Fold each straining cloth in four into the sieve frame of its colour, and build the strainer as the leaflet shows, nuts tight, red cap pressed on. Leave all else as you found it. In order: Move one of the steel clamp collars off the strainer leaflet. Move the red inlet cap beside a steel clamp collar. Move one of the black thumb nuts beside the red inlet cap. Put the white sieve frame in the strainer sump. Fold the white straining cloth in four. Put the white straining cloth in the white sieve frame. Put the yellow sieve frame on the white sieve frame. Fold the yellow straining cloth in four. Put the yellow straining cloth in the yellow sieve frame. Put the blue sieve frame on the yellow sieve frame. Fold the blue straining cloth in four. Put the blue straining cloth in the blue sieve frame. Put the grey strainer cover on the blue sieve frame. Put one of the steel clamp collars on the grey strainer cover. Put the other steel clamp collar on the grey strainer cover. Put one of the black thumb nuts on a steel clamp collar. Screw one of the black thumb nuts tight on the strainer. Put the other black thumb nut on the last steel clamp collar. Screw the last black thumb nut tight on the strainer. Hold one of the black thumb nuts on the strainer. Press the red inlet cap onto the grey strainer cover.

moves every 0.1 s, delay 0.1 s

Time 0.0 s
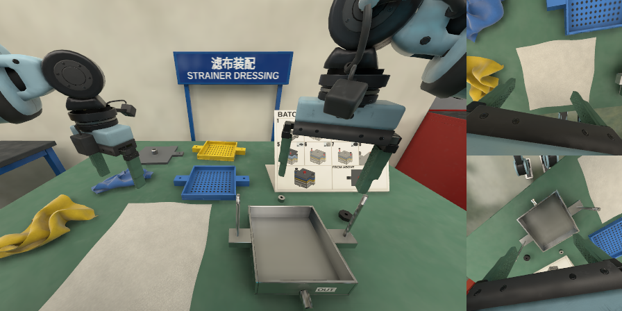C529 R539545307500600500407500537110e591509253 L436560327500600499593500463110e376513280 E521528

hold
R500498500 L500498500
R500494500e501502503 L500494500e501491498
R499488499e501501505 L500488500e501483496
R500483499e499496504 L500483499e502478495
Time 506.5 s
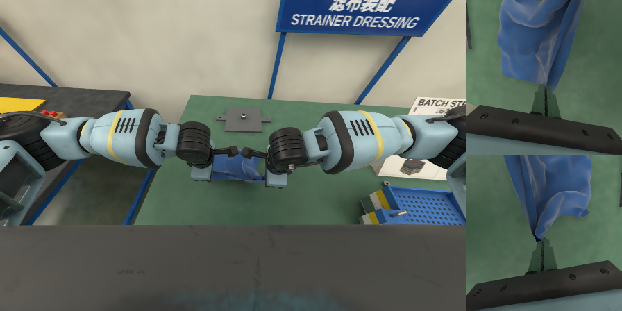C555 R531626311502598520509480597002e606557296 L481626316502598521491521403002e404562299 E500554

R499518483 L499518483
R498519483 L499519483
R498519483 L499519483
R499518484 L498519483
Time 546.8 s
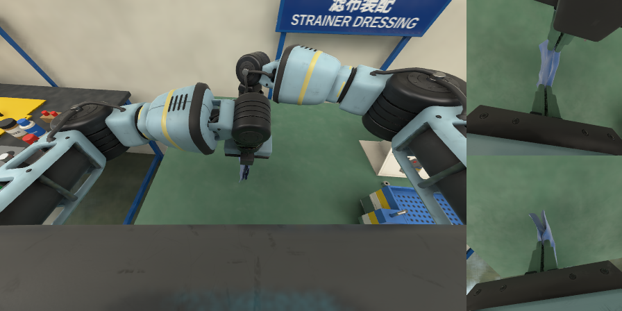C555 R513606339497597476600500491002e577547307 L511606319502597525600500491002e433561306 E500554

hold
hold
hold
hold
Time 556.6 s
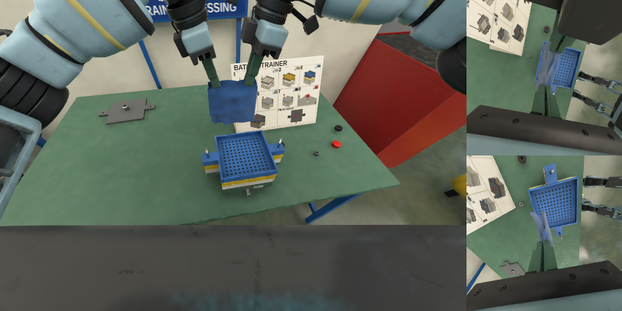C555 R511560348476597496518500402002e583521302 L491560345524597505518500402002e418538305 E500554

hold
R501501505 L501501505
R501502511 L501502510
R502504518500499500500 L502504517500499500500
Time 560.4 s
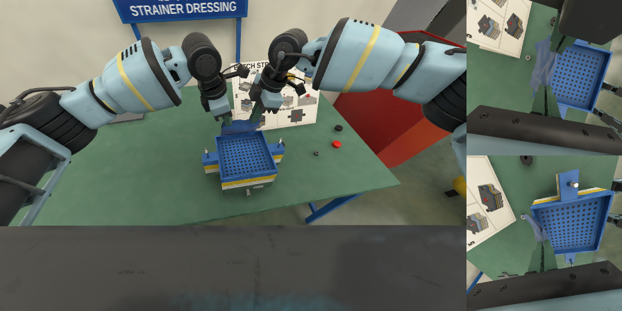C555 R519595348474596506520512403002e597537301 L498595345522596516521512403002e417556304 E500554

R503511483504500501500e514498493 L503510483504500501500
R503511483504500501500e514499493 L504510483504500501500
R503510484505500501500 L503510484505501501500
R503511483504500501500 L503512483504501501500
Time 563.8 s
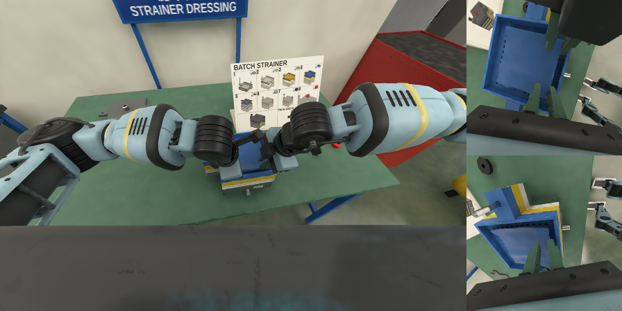C555 R524609318472594518520524405015e613540292 L504609314520594528520524405016e416565303 E500554

R501479497493500499500 L501479498493500499500
R500479500493500499500 L500478500493500499500
R499478501493500498500e494486502 L499478501493500499500
R499479501494500498500e496486501 L500479501493500499500
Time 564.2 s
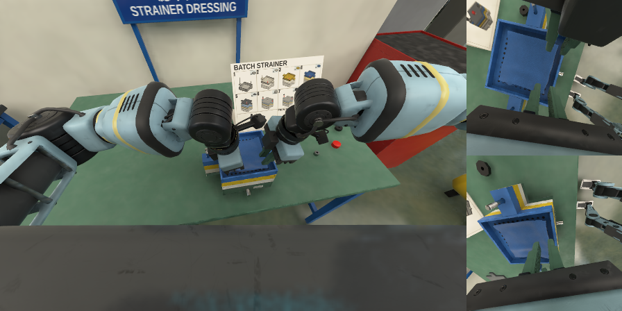C555 R525600317474596508520513403015e612535292 L504600313521596518521513403016e417561304 E500554

R500481501495500499500 L500482501495500499500
R500486501495500499500 L500485501496500499500
R500490501 L500490501497500499500
R500493501498500500500 L500494501498500499500
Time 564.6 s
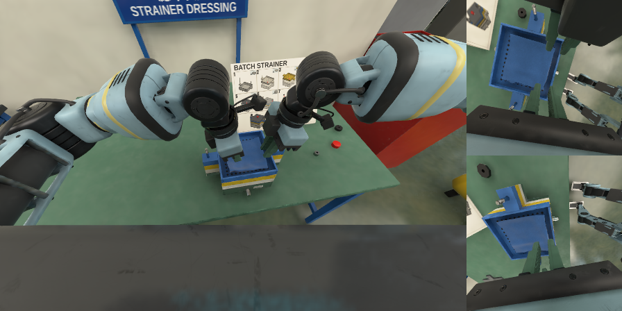C555 R524593317475597501520506402015e611532293 L504593314523597511521506402016e417558304 E500554

L500497500
hold
hold
hold
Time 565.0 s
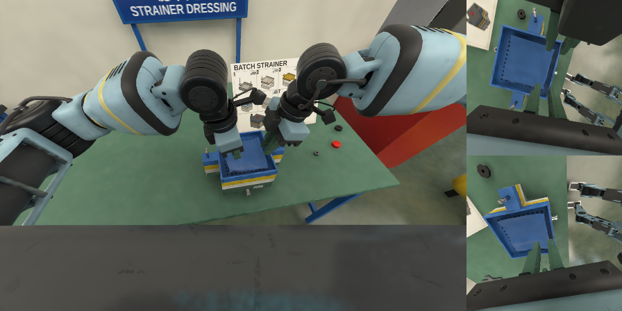C555 R524591318475597499520504402015e610532293 L504591314523597509521504402016e417558304 E500554

R502498503500498499500 L495498501499500501500
R504495507500496498500 L489495502499501502500
R506492511501493497500 L481492503499501503500
R508489515502491495500 L475490503498500505500
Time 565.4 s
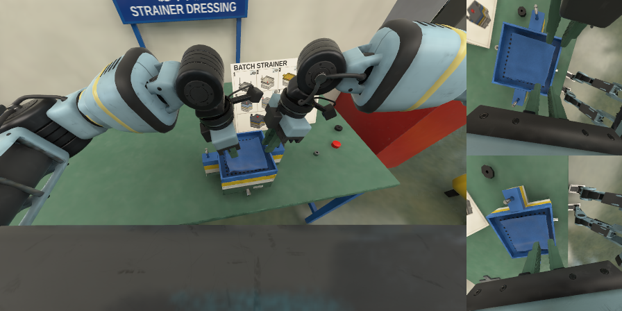C555 R526590320477597498524504403015e610531293 L501590314522597508520504402016e416557304 E500554

R510487518502490494500 L470488504497501506500
R512486520501489494500 L467486505497501506500
R511487519501490495500 L470487504497501505500
R509489515501492495500 L476490503497500504500
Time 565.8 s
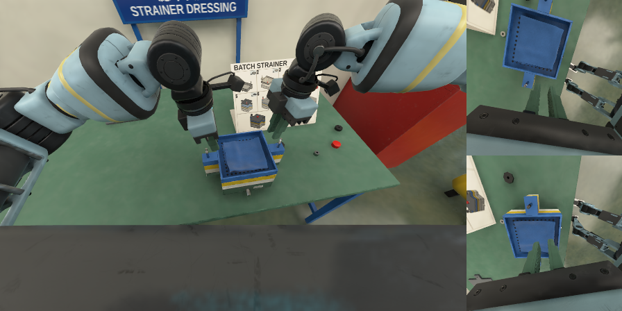C555 R530584328486599497539503408015e607529294 L488584316514599504519502402016e409553302 E500554

R507493511501494496500 L483493502498500503500e490489496
R504496507501496498500 L489495502e492487497
R502498503 L495498501500500501500
L498500500500500501500
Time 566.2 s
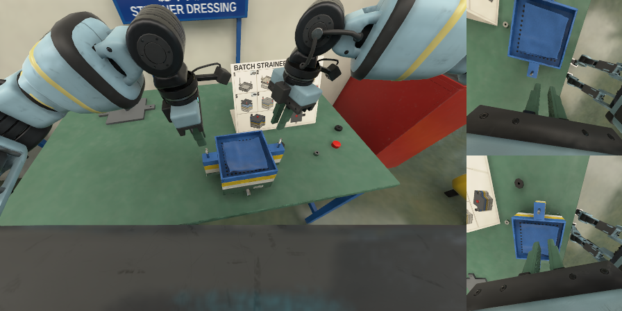C555 R533581332490599498547503412015e605527295 L481581317510599502519500402016e403548300 E500554

L500499500
hold
hold
B502502502
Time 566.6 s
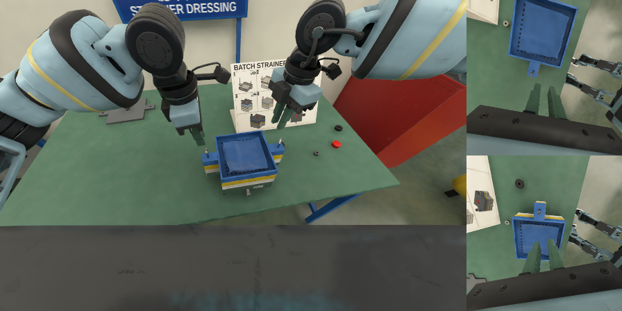C555 R533581332490599498547503412015e605527295 L481581317510600502518500402016e404548300 E500554

B504506507
B506509512
L498501501 B509513516
B512517520
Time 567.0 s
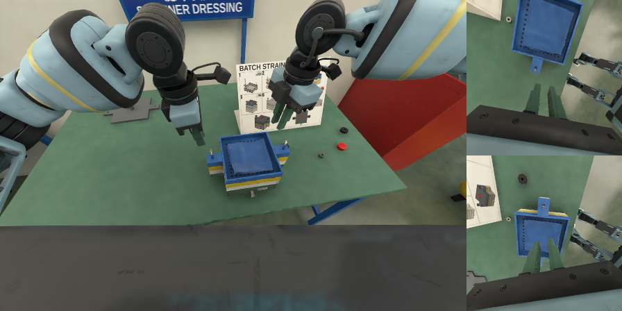C555 R533581332490599498547503412015e605527295 L481581317510600502518500402016e403548300 E500554

B514521524
B516524528
B518526532
B520529536
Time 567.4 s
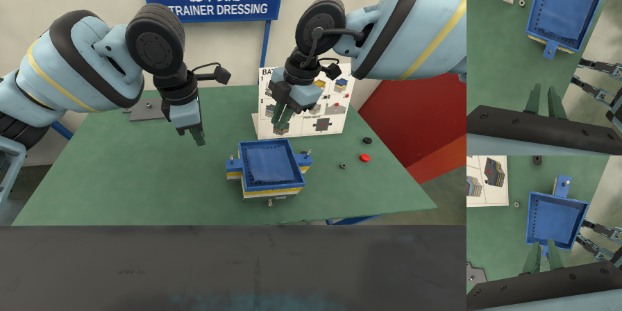C555 R533581332490599498547503412015e607527292 L481581317510600502518500402016e406548300 E500554

B522532539
B523534541
B524536543
B525538545
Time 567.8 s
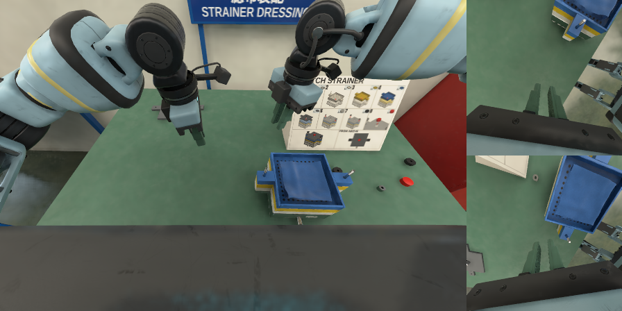C555 R533581332490599498547503412015e605527295 L481581317510600502518500402016e403548300 E500554

B526539546
B526539547
B526539547
B526539547
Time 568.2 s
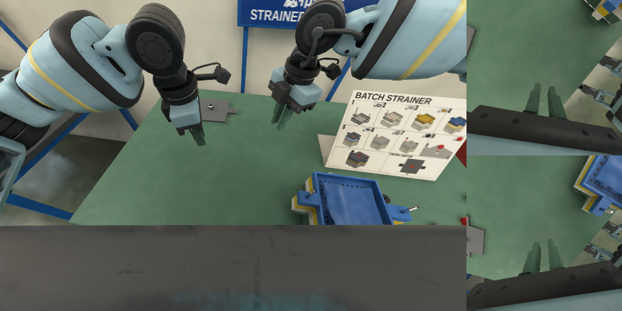C555 R533581332490599498547503412015e605527295 L481581317510600502518500402016e404548300 E500554

B526539546
B525538546
B524537544
B523536542
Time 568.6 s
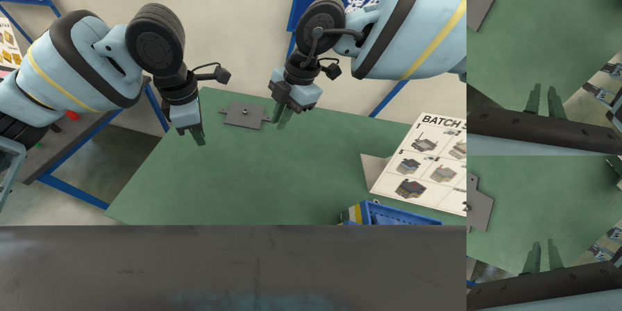C555 R533581332490599498547503412015e605527294 L481581317510600502518500402016e404548300 E500554

B522533540
B521530537
B519528534
B517525530
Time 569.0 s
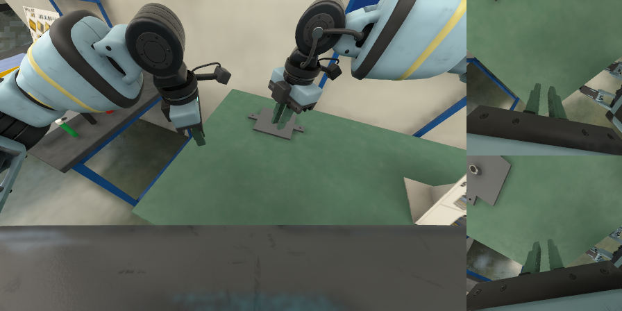C555 R533581332490599498547503412015e605527294 L481581317510600502518500402016e404548300 E500554

B515522526
B513518522
B511515518
B508511514
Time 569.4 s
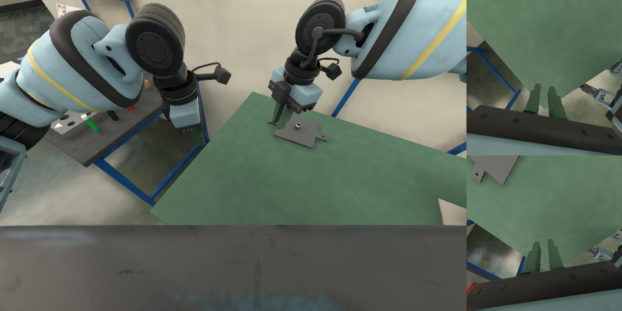C555 R533581332490600498547503412015e605527295 L481581317510599502518500402016e404548300 E500554

B505507509
B502504504
hold
hold
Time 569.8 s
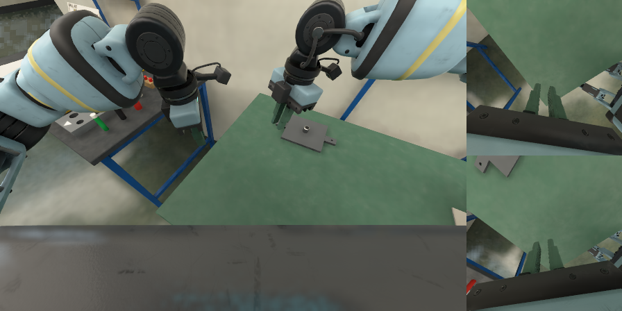C555 R533581332490599498547503412015e605527295 L481581317510600502518500402016e404548300 E500554

hold
hold
hold
hold
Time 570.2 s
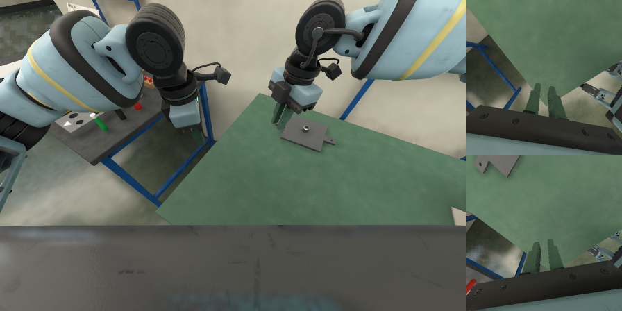C555 R533581332490599498547503412015e605527295 L481581317510600502518500402016e404548300 E500554

hold
R505502503501498499534 L499500501
R511505507502496499500 L497501502501501500500
R518508511502494498500 L494502503501501501500
R524510515503492497500 L492503504501501501500
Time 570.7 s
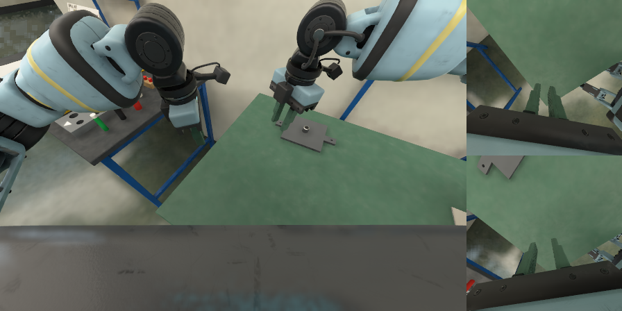C555 R536583334491600499550504414044e607528294 L480581318510600503518501402016e403548299 E500554

R529512519505490497500 L491503505502502501500
R532513521505489496500 L490503505502503502500
R533514522505488496500 L490503505502502502500
R534514522505488496500 L489504506502502502500
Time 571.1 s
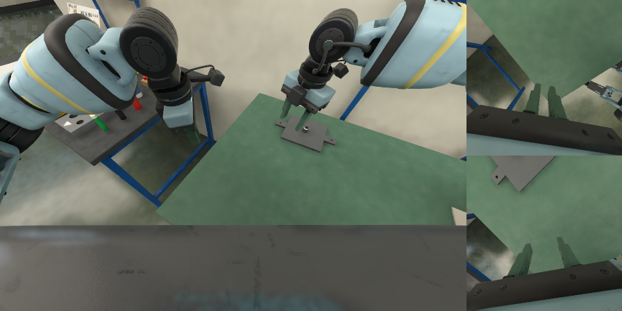C555 R547587341496600504562506421049e611531292 L477582319508600504515503401016e401549298 E500554

R533514522505488495500 L489504506502503502500
R532515522506488495500 L489503505
R530517523506488496500 L490503505502502501500
R528519523505489496500e505506497 L490503506502503501500
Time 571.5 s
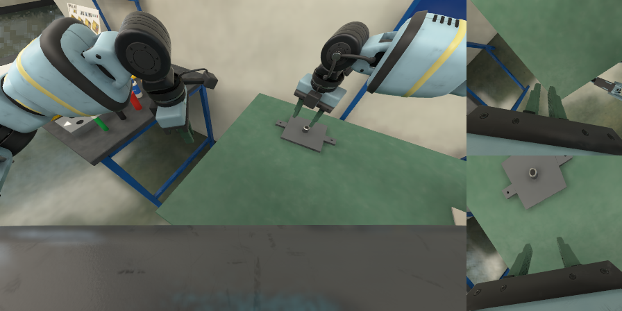C555 R563594352501599512577507437049e616536289 L471584322506600507511506401016e397549296 E500554

R525521524505489496500 L490503506502502502500
R522522525505488496500 L489504506502502502500
R521525526505488496500 L489504505502502502500
R519526526505488496500 L489503505502502501500
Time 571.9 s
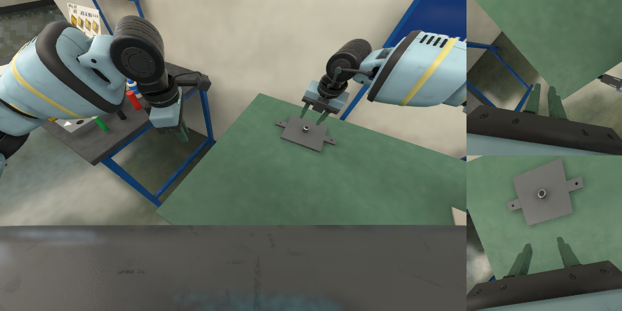C555 R574604362504598519587506452049e616540290 L467586325503599510507510401016e394550295 E500554

R519526526505488496500 L490503506502503501500
R519526526505488497500 L490503506502503502500
R519527526505489497500 L489504506502502502500
R518526525505489496500 L489503505501502501500
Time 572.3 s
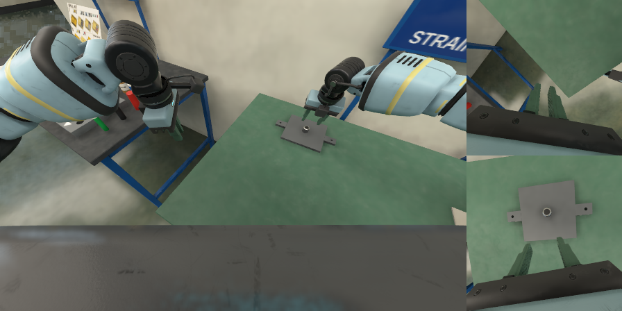C555 R582614372505596526594504467049e614545292 L463587327502599512504512401016e392550293 E500554

R515522522504490497500 L491503504501502501500
R512518518504492497500 L493502504502501501500
R508513513503494498500 L495502503501501501500
R506508508502496499500 L497501502
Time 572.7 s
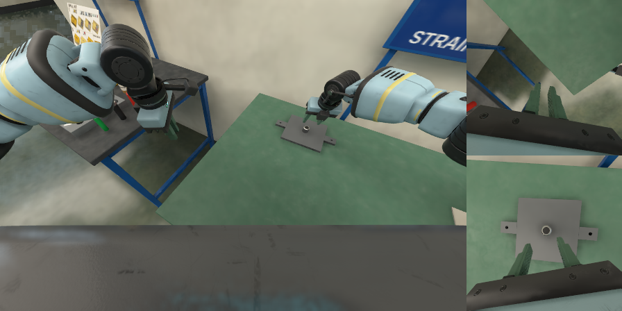C555 R589625382506594533598500482049e610553294 L459588329501599515501515401016e389551291 E500554

R503504504
hold
hold
R499499500
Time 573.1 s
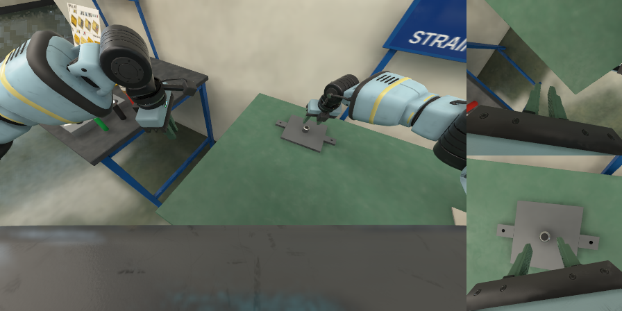C555 R590626384505594534599500485049e610553294 L458588329500599514500514401016e389551291 E500554

hold
L500500500
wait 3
R500503501
R500507502
R500512503
